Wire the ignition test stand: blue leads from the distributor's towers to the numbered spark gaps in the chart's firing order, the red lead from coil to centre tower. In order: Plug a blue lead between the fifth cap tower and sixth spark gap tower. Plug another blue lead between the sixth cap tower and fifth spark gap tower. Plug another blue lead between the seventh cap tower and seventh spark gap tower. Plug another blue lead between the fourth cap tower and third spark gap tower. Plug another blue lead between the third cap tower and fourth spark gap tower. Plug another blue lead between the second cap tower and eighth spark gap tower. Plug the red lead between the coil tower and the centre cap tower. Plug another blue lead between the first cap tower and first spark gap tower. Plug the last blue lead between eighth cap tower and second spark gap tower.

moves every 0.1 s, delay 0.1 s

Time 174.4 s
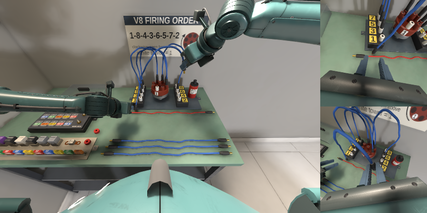C543 R525545359473573562582484555014e605509289 L460594349514569571598499482031e386532286 E500543

R483493501 L500508505503500499500
R487496500 L500505504503500499500
R491498500 L500503503
L501502502
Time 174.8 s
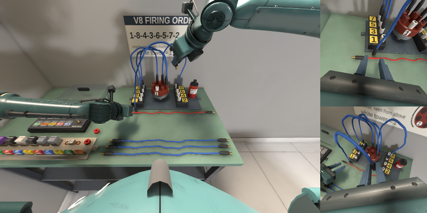C543 R516541360473573563582483555014e598506293 L460599352514565575598500482031e387535287 E500543

R499500500
R500500500
hold
hold
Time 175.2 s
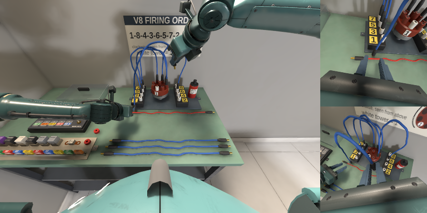C543 R515541360473573563582483555014e597506293 L460599352514564575598500482031e387536288 E500543

hold
hold
L499499500
hold
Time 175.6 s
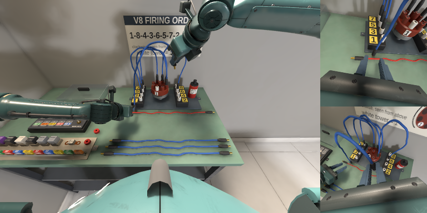C543 R515541360473573563582483555014e597506293 L460599352514564575598500482031e387536288 E500543

hold
hold
L502507507497500503500
L505513514494500506500
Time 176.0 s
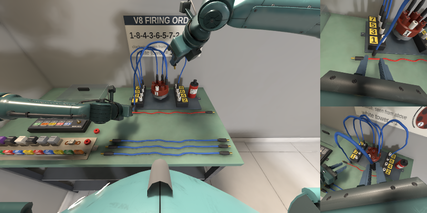C543 R515541360473573563582483555014e597506293 L460599353514565575598500482031e387536287 E500543

L506516518493500507500
L505516518494500506500e521495518
L503514515
L503511512499500501500
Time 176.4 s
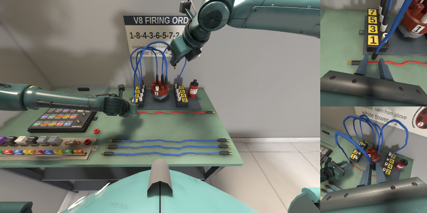C543 R515541360473573563582483555014e597506293 L462605359508572569598507482031e395534295 E500543

L502508508
L501504505
L500502502
hold
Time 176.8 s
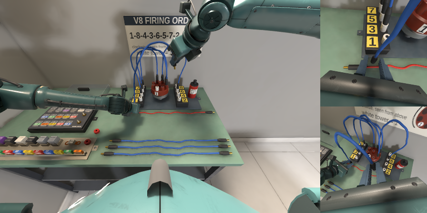C543 R515541360473573563582483555014e597506293 L463609363507573568598508482031e398536297 E500543

L500500500
L500500500500500500469
hold
hold
hold
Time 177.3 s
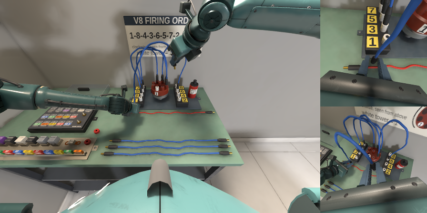C543 R515541360473573563582483555014e597506293 L463609363507573568598508482025e398536297 E500543

hold
hold
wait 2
R502504500499500501500 L500492499
R506510500498500502500 L501483499499500499500
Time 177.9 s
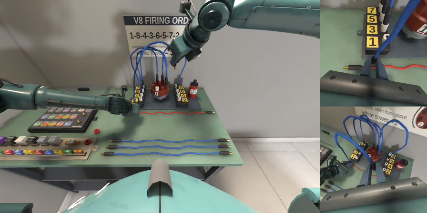C543 R515541360473573563582483555014e598506293 L463609363507573568598508482014e398536297 E500543

R510516500497501503500e509508497 L503473499498500499500
R514521501496502504500e512510496 L505466500497500498500e499477496
R518528502494502505500e516516496 L507459501496499498500e502473496
R523534504493503506500e519521495 L511456503496499498500e505474498
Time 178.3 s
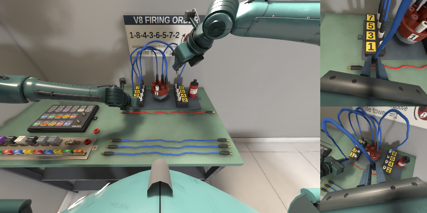C543 R518546360471574561583488555014e601509292 L464600363508574567598506482014e397529296 E500543

R525538506493503507500e519524494 L516458507495500497500e510477501
R525539509493503507500e518524494 L520461511495500497500
R524539513492503507500 L524466516495500497500
R522536517493503507500 L527471521496500497500
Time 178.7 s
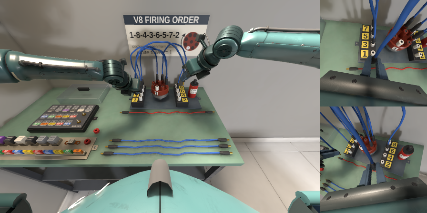C543 R528560363466577554585501552014e609519290 L469582365511578562598500482014e401519296 E500543

R515532523500502505500 L528477529501500498500
R508527528506501502500 L528483536507500499500
R498520532509500500500 L525491541510500499500
R490513534510500500500e484507516 L520498542511500499500e530507514
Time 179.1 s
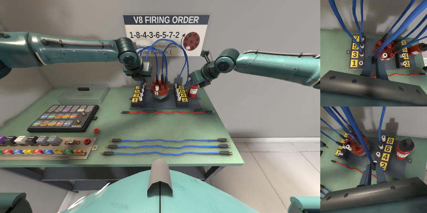C543 R536577373462576553587510549014e611528291 L482569378513578562598497482014e413516302 E500543

R487511529511500500500 L512506536511500499500
R488511523511500500500 L507511527511500500500
R491512515508500500500 L504513518508500500500
R494512510504500500500 L502514512505500500500
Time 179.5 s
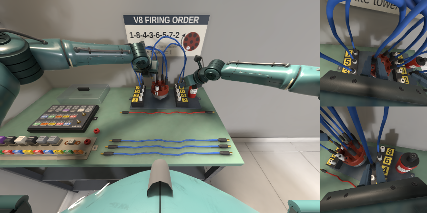C543 R532583385462567564587502550014e605532297 L488571393514567573598499482014e423521307 E500543

R496510506 L501511507
R498506503 L500507503
R499504501 L500504501
R500503500 L500504500
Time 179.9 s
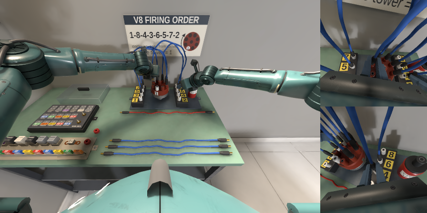C543 R530587388461564566586500550014e602535299 L489575397514564576598500482014e425524308 E500543

R500503500 L500503500
L500502500
R500501500
hold
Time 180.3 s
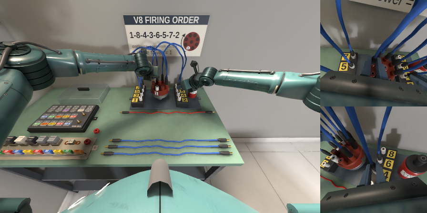C543 R530589388462565566587500550014e602536299 L489577397514564576598500482014e425525309 E500543

hold
hold
R500502499501500500500 L501502500498500501500
R500504499502500500500 L502504501496500502500
R500504500 L502503501
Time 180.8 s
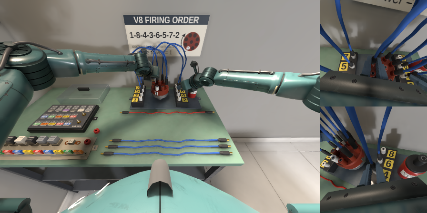C543 R530589388462564566587500550014e602536299 L489577397513565575598500482014e426525309 E500543

R500504500 L501502500
R500505500 L499504500
R500507500 L499507500
R500510500 L500510500499500501500e503502501
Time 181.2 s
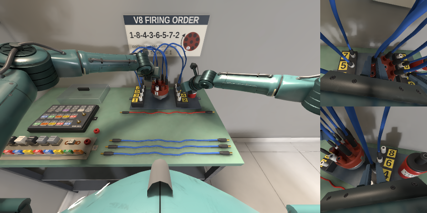C543 R530591388461563567587500550014e602538299 L489579397513567573598501482014e427526309 E500543

R500514500498500499500 L500514500498500501500e504502501
R500517499497500499500 L499518499497500501500
R501521498496500498500 L499522498495500501500
R502524497493500496500e494500505 L499525497492499501500
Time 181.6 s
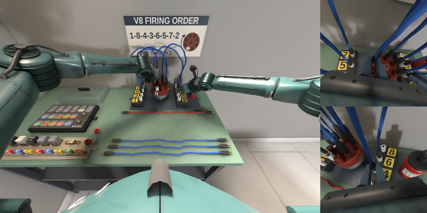C543 R530594389462563567587499550014e602539300 L490581398513567573598502482014e428527310 E500543

R502523495491500495500e492496505 L499524495490499502500e504506501
R503524495e493498504 L499524495490500502500e505508502
L498524494e503506501
R503524495495501498500 L498524495495500502500e501507501
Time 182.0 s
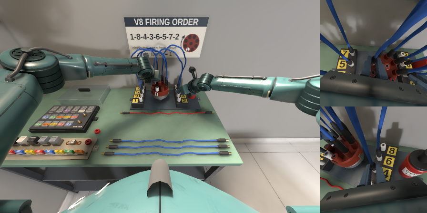C542 R530595389462565566586499550014e600539302 L490583399512569571598501482014e429528311 E500543

R503523495497501499500 L498523495498500501500e498507501
R502516497498500499500 L499516496499500501500e498503500
R501508499498500499500 L499509498498500501500
R500503500498500500500 L499504500498499501500
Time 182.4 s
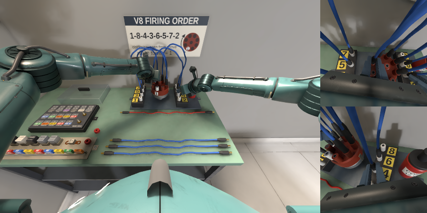C543 R530594389462563568587499550014e601539301 L490582398513567574598501482014e428527311 E500543

R500499500499500500500 L499500500499499501500
R500499500500500500500 L499499500
L499500500500500500500
hold
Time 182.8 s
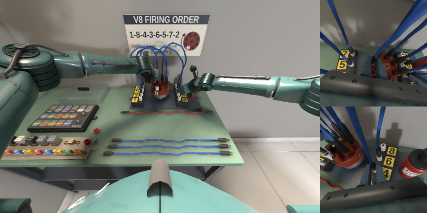C543 R530594388462563567587500550014e602538299 L489582397512567573598502482014e428526309 E500543

hold
hold
hold
R500499500500500500510 L499500501500500500510
R500499500500500500505 L499500501500500500504
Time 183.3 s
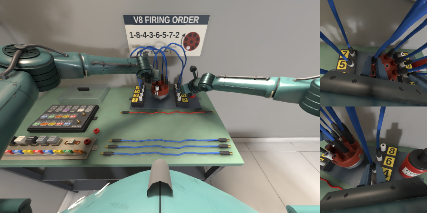C543 R530594388462563567587500550014e602538299 L489582397512567573598501482014e428526309 E500543

hold
hold
R502498497 L500497496
R505493491 L499492489
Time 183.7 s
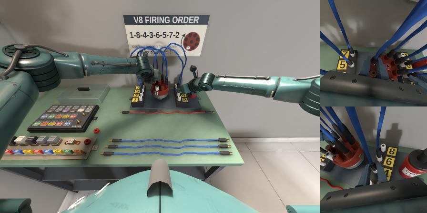C543 R530594388462563567587500550019e602538300 L489582398512567573598501482018e428526310 E500543

R508489485500499498500 L497488482499501502500
R511489480498498496500 L495488476497503504500
R512491478495496492500 L493491473494506507500e487482492
R512492477493493488500 L491494472491509510500e490481492
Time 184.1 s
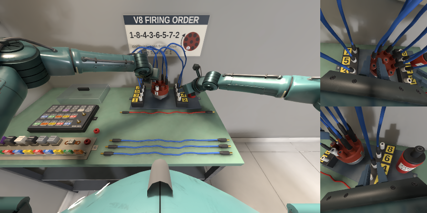C543 R533590382462565566586498551019e607535296 L488577390512569571598504480018e423522308 E500543

R513494476492491486508e504478493 L490497471490510512509
R513497476492491486500e503482494 L489501471489511513500
R513498475492492486500e503485494 L488503471489511513500
R513500475492492486500 L488504471490510512500
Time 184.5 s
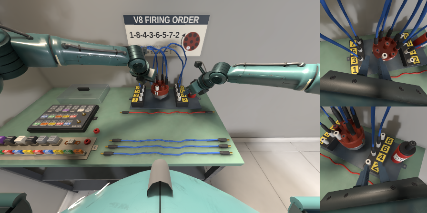C543 R539587372469578554578488561027e609527292 L484576378509580559592516465027e419515304 E500543

R513500475492492486500 L488505471490510512500
R514501476492492485500 L488505472489511513500
R514502476492491485500 L487506472489511513500
R513503476492491486500 L487508472489510512500
